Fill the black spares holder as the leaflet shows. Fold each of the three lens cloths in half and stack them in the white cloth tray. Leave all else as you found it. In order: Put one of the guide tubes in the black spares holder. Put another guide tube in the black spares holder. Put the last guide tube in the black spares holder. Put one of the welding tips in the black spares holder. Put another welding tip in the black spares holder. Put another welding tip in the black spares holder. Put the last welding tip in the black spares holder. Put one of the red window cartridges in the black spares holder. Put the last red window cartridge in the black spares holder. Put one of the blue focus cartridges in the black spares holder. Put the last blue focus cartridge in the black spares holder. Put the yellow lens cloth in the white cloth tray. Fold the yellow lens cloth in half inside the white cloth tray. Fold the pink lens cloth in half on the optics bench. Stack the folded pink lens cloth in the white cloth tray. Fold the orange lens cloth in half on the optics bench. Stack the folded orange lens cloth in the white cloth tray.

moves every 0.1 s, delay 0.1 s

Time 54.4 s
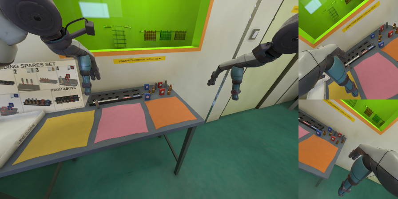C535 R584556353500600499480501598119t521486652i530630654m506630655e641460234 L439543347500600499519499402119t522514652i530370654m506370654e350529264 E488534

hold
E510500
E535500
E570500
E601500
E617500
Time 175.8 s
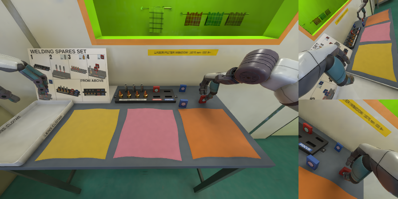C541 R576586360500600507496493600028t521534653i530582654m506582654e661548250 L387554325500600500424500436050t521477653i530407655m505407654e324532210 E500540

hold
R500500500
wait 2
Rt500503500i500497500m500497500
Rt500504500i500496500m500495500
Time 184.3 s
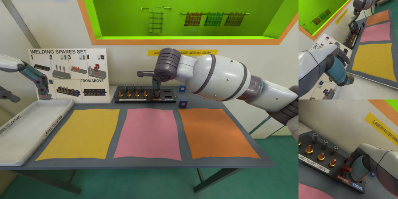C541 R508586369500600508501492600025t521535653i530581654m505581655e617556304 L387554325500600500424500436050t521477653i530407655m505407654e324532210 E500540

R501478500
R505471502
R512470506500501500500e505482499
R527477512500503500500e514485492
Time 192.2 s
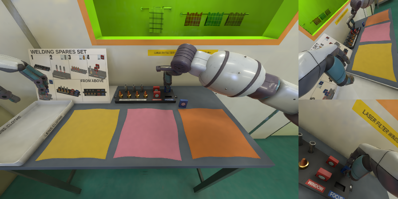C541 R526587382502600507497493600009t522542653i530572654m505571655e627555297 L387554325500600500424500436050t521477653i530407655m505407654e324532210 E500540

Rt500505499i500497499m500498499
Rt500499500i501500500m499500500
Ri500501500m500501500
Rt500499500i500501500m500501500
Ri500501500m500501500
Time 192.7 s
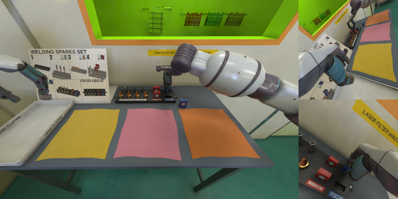C541 R526587382502600507497493600012t522540654i530573655m505572655e627555297 L387554325500600500424500436050t521477653i530407655m505407654e324532210 E500540

Rt500498500i500502500m500503500
Rt500494500i500506500m500507500
Rt500495500
Rt500498500
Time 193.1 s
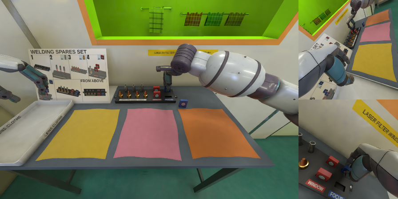C541 R526587382502600507497493600020t521537654i530577655m505577655e627555297 L387554325500600500424500436050t521477653i530407655m505407654e324532210 E500540

Rm501501500
hold
Ri499500500
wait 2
R500496500t500498500i500502500m500502500
R500491500
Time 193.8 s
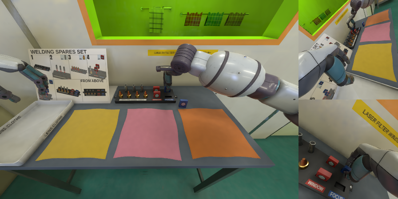C541 R526587382502600507497493600023t522536654i530580655m506580655e627555297 L387554325500600500424500436050t521477653i530407655m505407654e324532210 E500540

R500484500i500502500
R500479499
R502473495500501500500
R506470489500502500500e505484498
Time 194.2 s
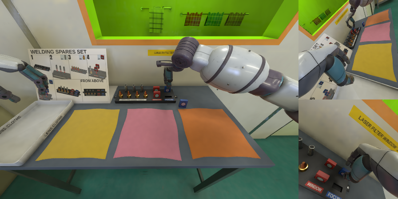C541 R526580382502600507497493600027t521534654i530582655m506582655e626553298 L387554325500600500424500436050t521477653i530407655m505407654e324532210 E500540

R514477476500504501500e513487490
R522486464500506501500e522492481
R527496455500506501500e529498473
R528500453500506501500e531498469
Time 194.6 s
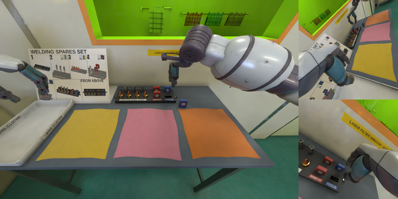C541 R532572371502600508503492600027t521534654i530582655m506582655e631548294 L387554325501600500424500436050t521477653i530407655m505407654e324532210 E500540

R527506454499506501500e528500469
R524511458499506501500e525502470
R516521471499505500500e516507479
R509530485499504500500e508511487
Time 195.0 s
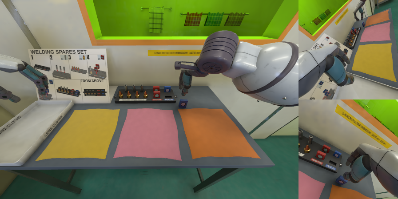C541 R542574354501600509511491599027t521534654i530582655m506582655e643548282 L387554325501600500424500436050t521477653i530407655m505407654e324532210 E500540

R503532496e502512494
R501528499e502511495
R500520500e501508497
R500513500
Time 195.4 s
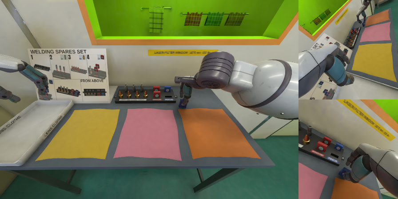C541 R544586351501600507514492599027t521534654i530582655m506582655e646553277 L387554325500600499424500436050t521477653i530407655m505407654e324532210 E500540

hold
hold
hold
Rt500503500i500498500m500497500
Rt500506500i500495500m500494500
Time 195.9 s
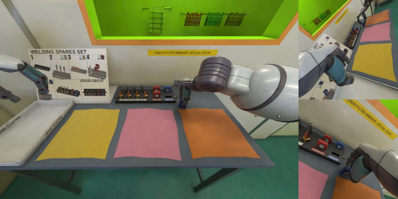C541 R544588352501600508514492599027t521534654i530582655m506582655e646554277 L387554325500600500424500436050t521477653i530407655m505407654e324532210 E500540

Rt500506500
Rt500506500i500495500m500494500
Rt500505500i500495500m500494500
Rt500505500i500495500m500494500
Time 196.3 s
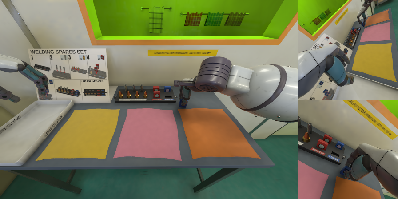C541 R544588352501600508514492599014t522541654i530576655m506575655e646554277 L387554325500600500424500436050t521477653i530407655m505407654e324532210 E500540

Rt500500499i500494500m500499500
R500501500t500504499i500498500m500498499
Rt501510497i500496498m500497498
Rt501515496i500494497m500495498
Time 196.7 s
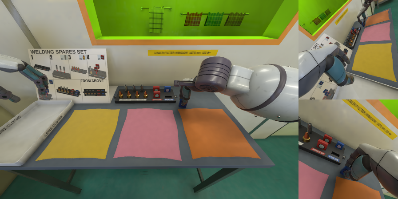C541 R544588352501600508514492599011t521541654i530573655m506572655e646554277 L387554325500600500424500436050t521477653i530407655m505407654e324532210 E500540

Rt501515496i500493497m500495498
Rt501514496i500492497
hold
hold
R500496500
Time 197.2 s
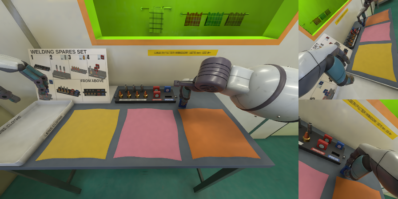C541 R544588351501600508514492599009t522543653i530573654m506572655e646554277 L387554325500600500424500436050t521477653i530407655m505407654e324532210 E500540

R500491500
R500484500
R500479500
R499471500500499500500
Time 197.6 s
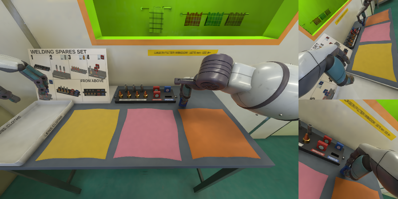C541 R544585351501600507513493599009t522543653i530573654m506572655e646553277 L387554325500600500424500436050t521477653i530407655m505407654e324532210 E500540

R496467502500497500500e497484507
R487469512500496500500
R476476523500495500500
R467488532499494500500
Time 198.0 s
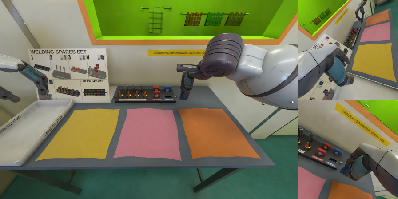C541 R542573353501600508510492599009t522543653i530573654m506572655e644548281 L387554325500600500424500436050t521477653i530407655m505407654e324533211 E500540

R465498534500494500500
R471510528500495500500e477505523
R479518520501496500500e484507514
R489523511e494510504
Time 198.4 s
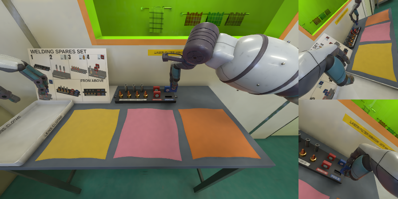C541 R529571365500600506502494600009t522543653i530573654m506572655e633548293 L387554325500600499424500436050t521477653i530407655m505407654e324532210 E500540

R496523504
R500519501
R501513500
R500506500
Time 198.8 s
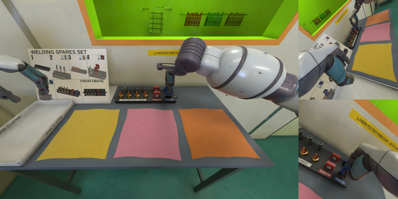C541 R526580369500600507501493600009t522543653i530573654m506572655e631552294 L387554325500600500424500436050t521477653i530407655m505407654e324532210 E500540

hold
R500500499
hold
hold
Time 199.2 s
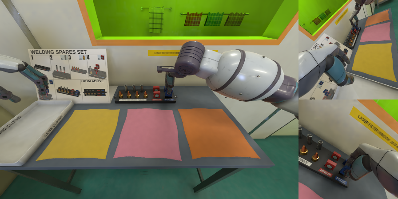C541 R526582369500600508501492600009t522543653i530573654m506572655e631553294 L387554325500600500424500436050t521477653i530407655m505407654e324532210 E500540

hold
hold
R499502500500498499500
R499503500500496498500
R499504500499496498500
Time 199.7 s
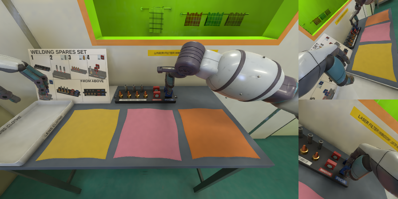C541 R526582368501600508499492600009t522543653i530573654m506572655e631553294 L387554325500600500424500436050t521477653i530407655m505407654e324532210 E500540

R500503500499496498500
R500503500
hold
R500503500
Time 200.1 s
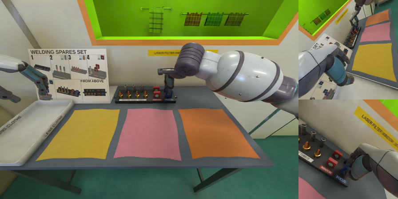C541 R526584368503600507494493600009t522543653i530573654m506572655e631554293 L387554325500600500424500436050t521477653i530407655m505407654e324532210 E500540

R500505500
R500506500
R500505500
R500505500
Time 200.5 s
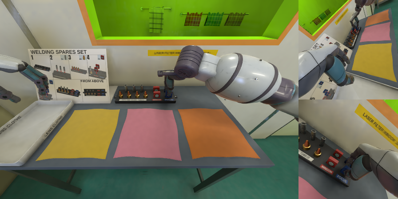C541 R526586368503600507494494600009t522543653i530573654m506572655e631555293 L387554325500600500424500436050t521477653i530407655m505407654e324532210 E500540

R500505500
R500505500
R500505500
hold
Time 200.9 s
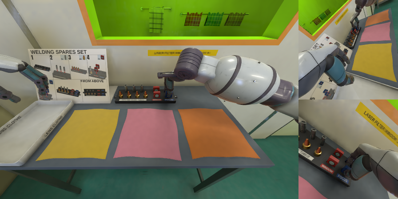C541 R526587368503600507494493600009t522543653i530573654m506572655e631556293 L387554325500600500424500436050t521477653i530407655m505407654e324533210 E500540

R500500500
hold
hold
R500500500
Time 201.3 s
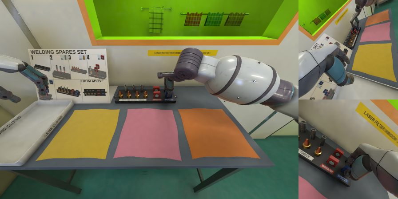C541 R526587368503600507494493600009t522543653i530573654m506572655e631556293 L387554325500600499424500436050t521477653i530407655m505407654e324532210 E500540

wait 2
Rt500507498i500496499m500497499
Rt500499500i500499500m500499500
Ri500501500m500501500
hold
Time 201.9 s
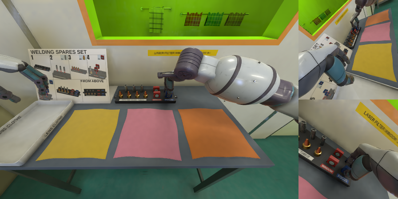C541 R526587368503600507494493600010t522542653i530573655m506572655e631556293 L387554325500600500424500436050t521477653i530407655m505407654e324532210 E500540

Rt500500499i500501500m500502500
Rt500499500i500501500
Rt500495500i500505500m500505500
Rt500494500i500507500m500506499
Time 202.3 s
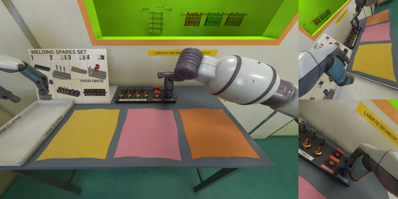C541 R526587368503600507494493600013t522541653i530575655m506574655e631556293 L387554325500600500424500436050t521477653i530407655m505407654e324532210 E500540

Rt500496500i500505500
Ri500501500
hold
hold
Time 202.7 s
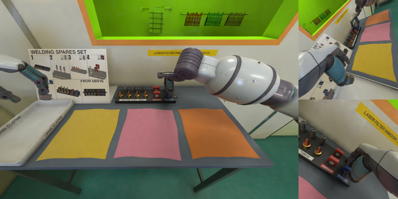C541 R526587368503600507494493600024t522536653i530581655m506580654e631556293 L387554325500600500424500436050t521477653i530407655m505407654e324532210 E500540

E507500
E530503
E564506
E599510
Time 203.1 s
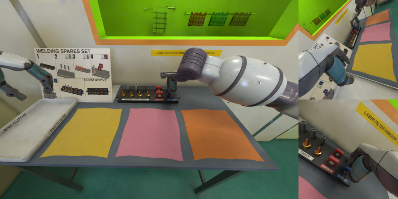C541 R533587367503600507500493600024t522536653i530580655m506580654e634556286 L392554330500600500420500440050t521477653i530407655m505407654e323532220 E503540

E624513
E634514
E627513
E604511
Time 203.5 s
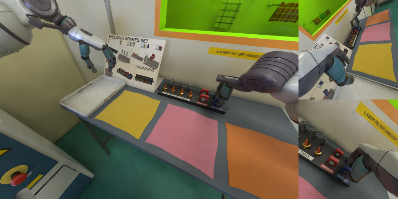C544 R593586334506600504546493589024t522536653i530580655m506580654e645554216 L451553368500600499401500484050t521477653i530407655m505407654e339531302 E531543

E567507
hold
hold
hold
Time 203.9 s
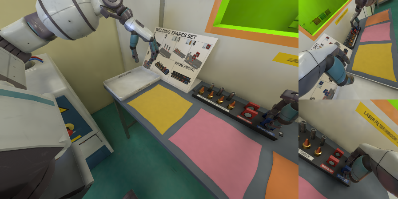C546 R620585302507600503570493572024t522536653i530580655m506580654e635554174 L493552375500600499401500513050t521477653i530407655m505407654e366531344 E547545

hold
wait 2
R500497500t500499500i500501500m500501500
R500493500t500495500i500505500m500505500
R500486500t500492500i500508500m500508500
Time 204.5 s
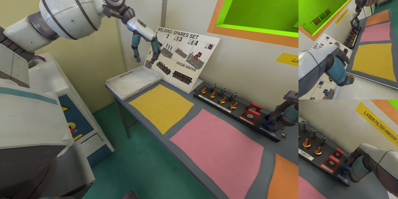C546 R620585301507600503570493571024t522536653i530580655m506580654e635554173 L494552375500600499401500513050t521477653i530407655m505407654e367531345 E548545

R499481500t500490500i500510500m500510500
R498474500t500491500i500509500m500509500
R495471499500499500500
R486475496500497500500e502486501
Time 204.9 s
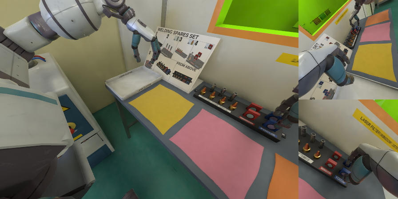C546 R620578301507600503570493571044t521526653i530591655m506591654e635551174 L494552375500600499401500513050t521477653i530407655m505407654e367531345 E548545

R475483492500494500500
R468491490500489501500
R466497490499485502500
R466500490499484502500
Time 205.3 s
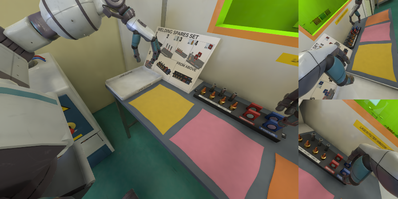C546 R611570299507600504564493577050t521523653i530593655m506593654e636547174 L494552375500600499401500513050t521477653i530407655m505407654e367531345 E548545

R465500490499484502500e500500491
R466500490499484502500e500499492
R468500491500485502500e499499494
R473501492500487502500
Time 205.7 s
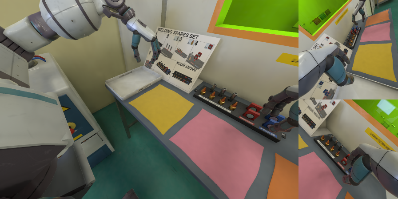C546 R597570295504600504545495589050t521523653i530593655m506593654e636547171 L494552375500600499401500513050t521477653i530407655m505407654e367531345 E548545

R478500493500490502500
R484500496499493502500
R489500497499495501500
R495500499
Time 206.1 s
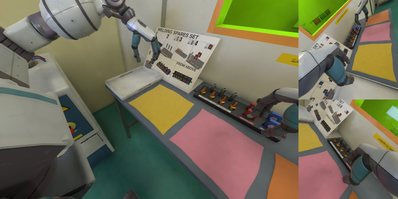C546 R588570292502600504532496595050t521523653i530593655m506593654e636548169 L494552375500600499401500513050t521477653i530407655m505407654e367531345 E548545

hold
hold
R500501500
L500501500
R500501500e499497497 Le499495499
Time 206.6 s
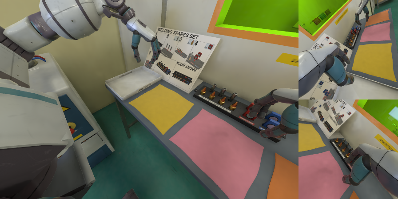C546 R587570292501600503530496595050t521523653i530593655m506593654e636548169 L494552375500600499401500513050t521477653i530407655m505407654e367531345 E548545

Re498494496 L500501500e498490498
Re497492494 Le497486497
R500501500e496492494 Le496484497
Re495490493 Le496482496
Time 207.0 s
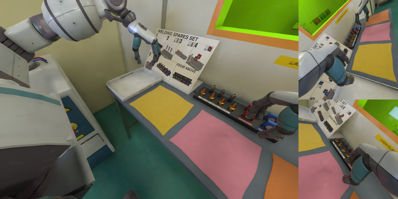C546 R587573293501600503530496595050t521523653i530593655m506593654e636550169 L495556376500600499401500513050t521477653i530407655m505407654e367531346 E548545

Re495488493 Le496480496
Re496488493 Le496480496
Re496488493 Le496480497
Re496489494 Le497481497
